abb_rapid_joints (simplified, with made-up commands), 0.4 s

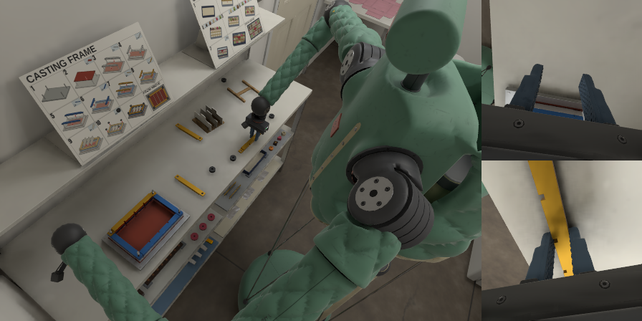R joints 9 82 -64 120 47 -50 -10, 357 -508 836, 0 0 -100, 88 -47 0, 20. L joints 40 37 -49 85 52 -91 -82, 816 299 936, 0 0 -100, 90 -43 0, 46. Torso joints 941. Base. Camera 389 625 2027, 1 -63 -78, -98 -15 12
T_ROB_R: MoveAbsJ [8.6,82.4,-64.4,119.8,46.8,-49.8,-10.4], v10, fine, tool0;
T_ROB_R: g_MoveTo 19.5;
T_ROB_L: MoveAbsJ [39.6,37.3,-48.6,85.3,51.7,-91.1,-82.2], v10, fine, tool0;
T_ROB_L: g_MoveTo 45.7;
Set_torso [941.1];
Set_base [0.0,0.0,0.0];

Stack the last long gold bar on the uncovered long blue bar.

T_ROB_R: MoveAbsJ [9.1,82.5,-63.5,121.8,46.6,-52.2,-5.8], v60, fine, tool0;
T_ROB_R: g_MoveTo 0.0;
